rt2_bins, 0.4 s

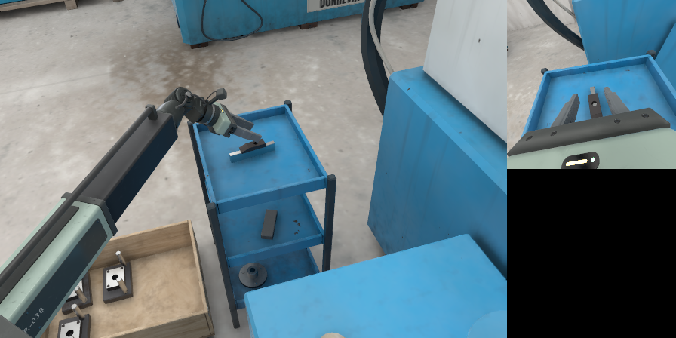R 95 -944 725, -48 -60 -64, -78 63 0, 56. Camera -498 -77 1516, 43 -61 -67, -86 -51 -8

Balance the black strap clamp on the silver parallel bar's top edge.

0 128 128 159 128 128 128 124
